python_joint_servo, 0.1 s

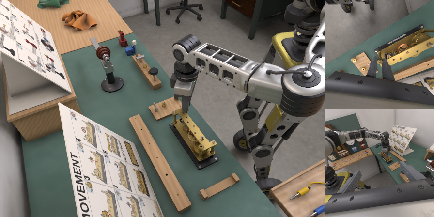R joints 46 44 -19 105 -60 83 -44, 411 -125 1195, -6 93 -35, 100 7 1, 110. L joints 70 53 -79 101 -102 88 -152, 446 254 943, 0 0 -100, 31 95 0, 15. Torso joints 475. Base. Camera 505 816 1536, 2 -68 -73, -100 4 -6
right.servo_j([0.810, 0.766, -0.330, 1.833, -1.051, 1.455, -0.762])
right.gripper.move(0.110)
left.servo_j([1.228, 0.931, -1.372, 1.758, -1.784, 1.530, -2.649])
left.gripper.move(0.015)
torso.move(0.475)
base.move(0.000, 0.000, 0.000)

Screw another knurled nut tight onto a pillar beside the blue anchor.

left.gripper.move(0.025)
